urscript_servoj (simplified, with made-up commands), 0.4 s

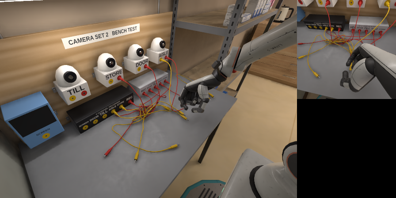R joints 36 2 131 29 57 -60, 442 -78 881, -21 54 -81, 94 -11 -32, 9, tips 24 45 155, 25 89 156, 9 62 106, -14 57 94, -30 55 85. Torso joints 438. Base. Camera 240 401 1344, 55 -55 -63, -71 -71 0
servoj([0.6240, 0.0359, 2.2941, 0.5083, 0.9950, -1.0441])
rq_move(238)
set_thumb([0.024, 0.045, 0.155])
set_index([0.025, 0.089, 0.156])
set_middle([0.009, 0.062, 0.106])
set_ring([-0.014, 0.057, 0.094])
set_little([-0.030, 0.055, 0.085])
set_torso([0.438])
set_base([0.000, 0.000, 0.0000])

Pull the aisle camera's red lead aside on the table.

servoj([0.7620, 0.1473, 2.2638, 0.8084, 0.9135, -1.5742])
rq_move(239)
set_thumb([0.024, 0.044, 0.155])
set_ring([-0.014, 0.057, 0.093])
set_little([-0.030, 0.056, 0.084])
set_base([0.000, 0.000, -0.0001])
